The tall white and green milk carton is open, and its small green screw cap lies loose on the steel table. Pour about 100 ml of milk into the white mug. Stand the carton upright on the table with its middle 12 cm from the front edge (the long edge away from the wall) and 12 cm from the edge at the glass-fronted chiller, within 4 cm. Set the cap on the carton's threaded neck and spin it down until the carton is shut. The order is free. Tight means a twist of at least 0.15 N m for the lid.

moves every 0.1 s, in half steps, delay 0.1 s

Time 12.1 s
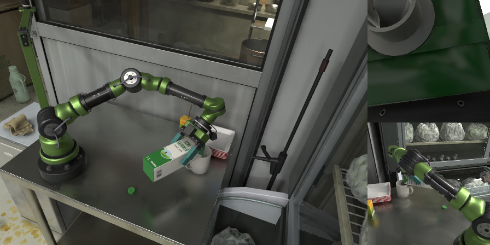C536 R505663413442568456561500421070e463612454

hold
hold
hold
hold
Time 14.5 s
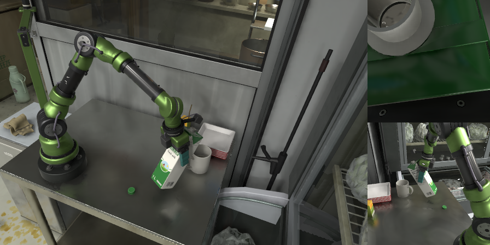C536 R507662411518598513560500420070e435576441

R508494448521500470500
R508496446521500470500
R509496445523502470500
R508496446523502470500
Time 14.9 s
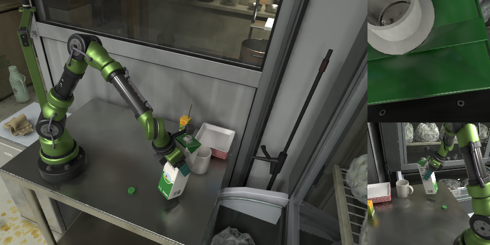C536 R509661400539587529560500420070e434575430

R508498448521502472500
R504512464515500479500
R501524480509500488500
R500530492505500495500
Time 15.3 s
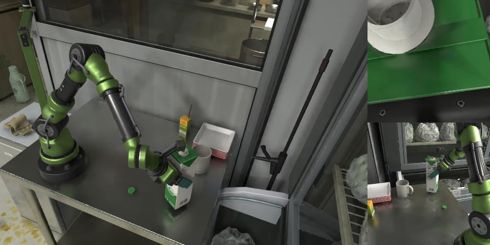C536 R510663390554574540559500419070e438577419

R499524496
R498512500500500498500
R500506502501500496524
R500500500
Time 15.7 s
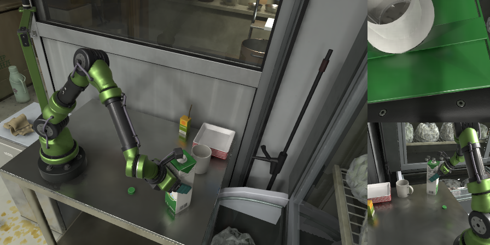C536 R510668390556573541559500419070e441580417

hold
R500500500500500500500
R498502500
hold
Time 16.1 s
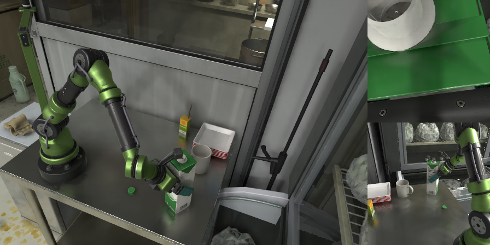C536 R510668390556572541559500419094e441580417

hold
hold
R486494491
R470484479
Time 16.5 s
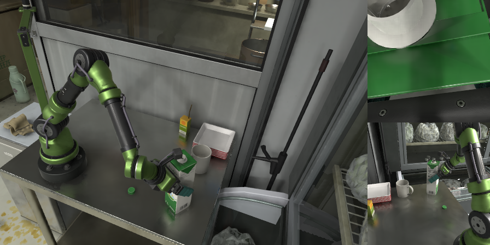C536 R510668390556572541559500419094e441580417

R449472462
R435468454500498502500
R436476467495486505500
R445492490490470508500
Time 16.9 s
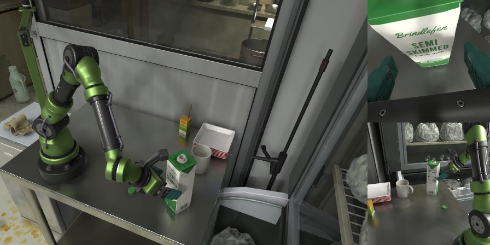C536 R498662381555573541560500420094e436577414

R454506512485454513500
R457516525480442516500
R458522531476436515500
R458524531475434513500
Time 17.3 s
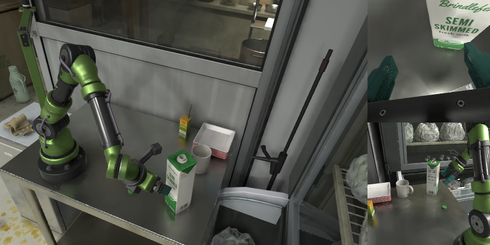C536 R488664384532582547584498446094e434576413

R456528529473434510500
R457532527472434508500
R459534526470434504500
R461532526469432501460
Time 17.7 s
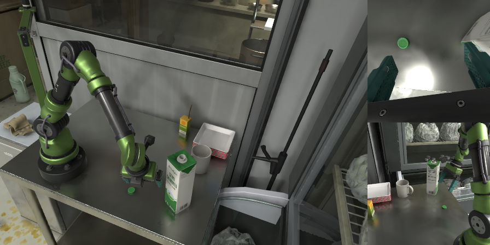C536 R479670390505593537600498493094e433575417

R464534525470434497460
R466536523473436494460
R468534522476438490460
R473530520478444489500
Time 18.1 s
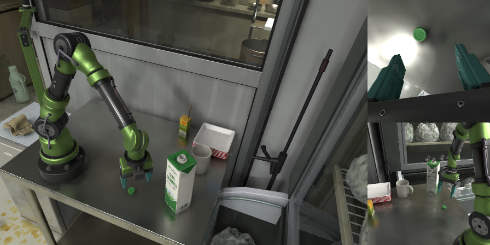C536 R471678396495599516591498541064e428572423

R478524517482454490500
R484520515485464493500
R488514509489474493500
R492508506493484496500
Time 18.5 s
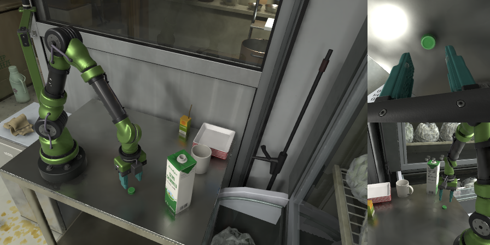C536 R467683399499600502573500568046e422569425

R496504501496492499500
R500502500500498500500
hold
hold
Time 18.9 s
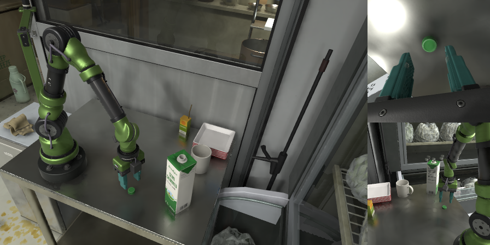C536 R466684400500600500569500572046e421569426

R500514500500500500492
R500530500
R500542502
R500548500
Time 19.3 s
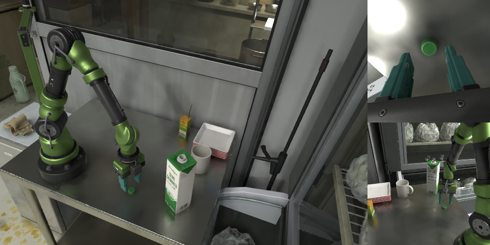C536 R466688400500600500569500572045e424570426

R500544500
R500532500
R500516500
hold
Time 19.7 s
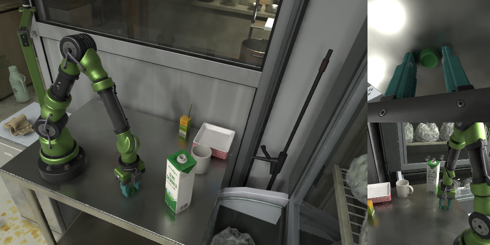C536 R466696400500600500569500572038e432573425

hold
R500500500500500500492
hold
hold
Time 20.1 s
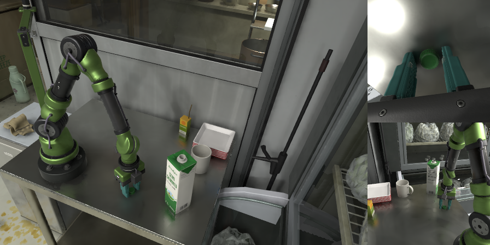C536 R466696400500600500569500572038e432573424

hold
R500500500500500500492
hold
R500500500500500500492
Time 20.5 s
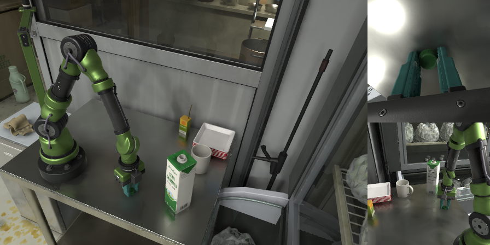C536 R466696400500600500569500572027e432573424

hold
hold
hold
R500490500500494500500
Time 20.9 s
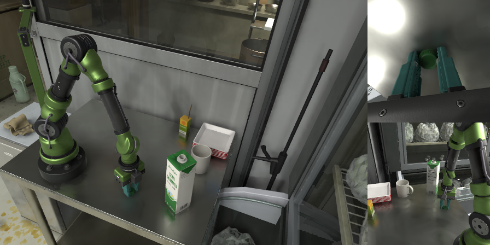C536 R466696400500600500569500572026e432573424

R500480500500488500500
R500466500500478500500
R502454500500470500500
R504444499500458500500
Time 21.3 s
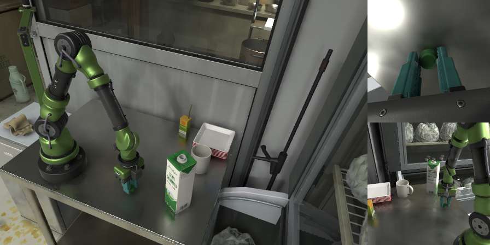C536 R466691400500600500560500580026e428571425

R507440497500450500500
R511440496500440500500
R515440497500434500500
R517440496500432502500
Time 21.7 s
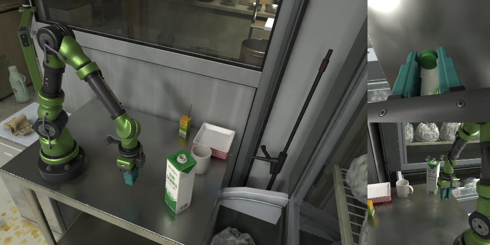C536 R468678399500600500524500597026e418568424

R517440496500432502500
R520438494500430500500
R524436493500430500500
R532432493500430500500
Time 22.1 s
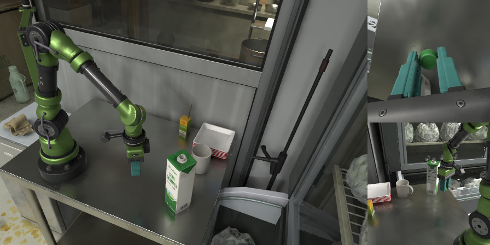C536 R472665398500600500474500597026e412566424

R539430492500430500500
R543428489500430500500
R546426488500432500500
R548424486500430500500
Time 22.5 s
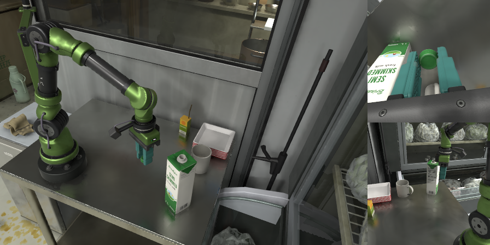C536 R480649396500600500430500571026e412566424

R550426489500430500500
R554438488500430500500
R559454485500432500500
R563478484500436500500
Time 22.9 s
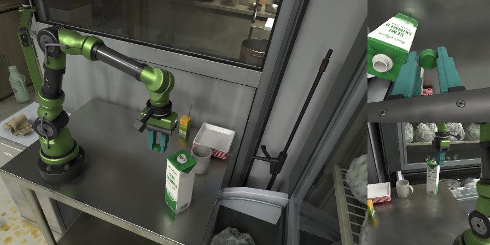C536 R492635393500600500404500528026e419568423

R565498484500444498500
R559506485500454498500
R548506488500462500500
R533504489500474500500
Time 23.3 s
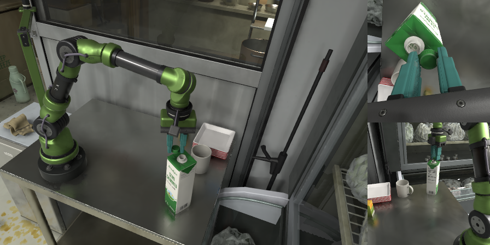C536 R504634390500600500401500490026e431573419

R522502495500482498500
R511502498
hold
hold
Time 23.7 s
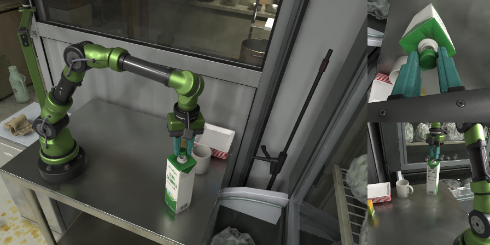C536 R508634389500600500402500479026e436576418

hold
R501508496
R501516496
R501518496
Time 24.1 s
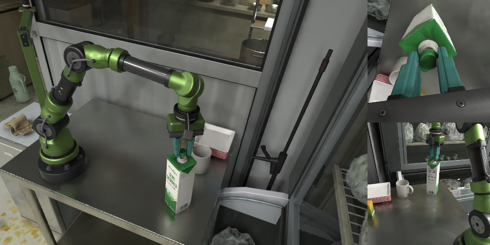C536 R509635389500600500402500479026e436576418

R500516498
R500514500
R500512500
hold
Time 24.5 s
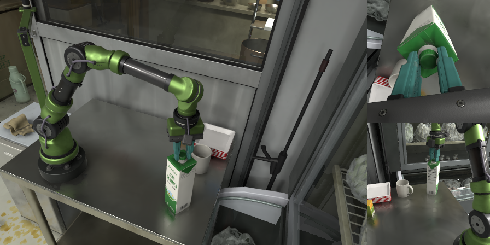C536 R509638388501600500402501479026e436576417

hold
R500504500
R500500502
R500498502
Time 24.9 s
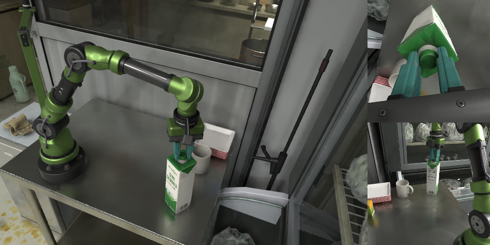C536 R509638388500600501402501479026e436576417

hold
R500500500
R500504500
R500508500
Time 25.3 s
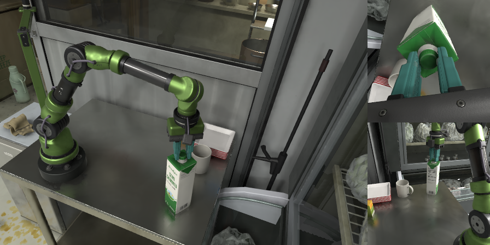C536 R509638389500600500402500479026e436576417

R500508500
hold
hold
R500502500500520500500
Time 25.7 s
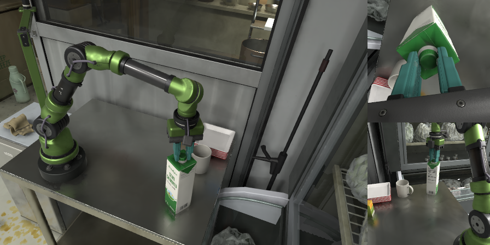C536 R509639389500600500402500479026e436576417

R500504500500558500500
R500504500500588500500
R500506500500596500500
R500506500500598500500
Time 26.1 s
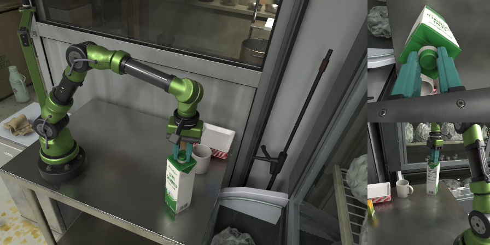C536 R509639389500600500403500524026e437576419

R500506500500598500500
R500506500500598500500
R500506500500598500500
R500506500500598500500
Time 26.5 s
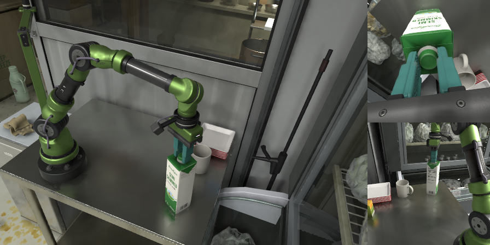C536 R509639389500600500442500581026e438577421

R500506498500598500500
R500506498500598500500
R500506498500598500500
R500506500500598500500
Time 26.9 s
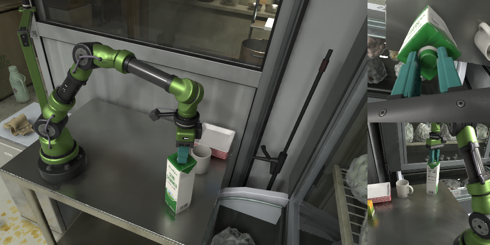C536 R509639389500600500509500600026e439578424

R500506500498598500500
R500506498498598500500
R500506498500598500500
R500506498500598500500
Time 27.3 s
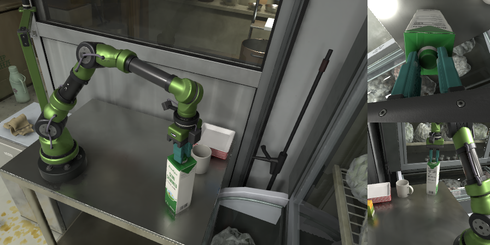C536 R509640389500600501572499569026e441578427

R500506498500598502500
R500506498500598502500
R498506498500598500500
R498506500498598500500
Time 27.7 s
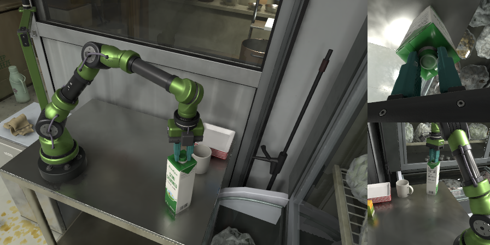C536 R509640389500600501600500505026e443580430

R500506500500598502500
R500506500500598502500
R500506498500578502500
R498506500500540502500
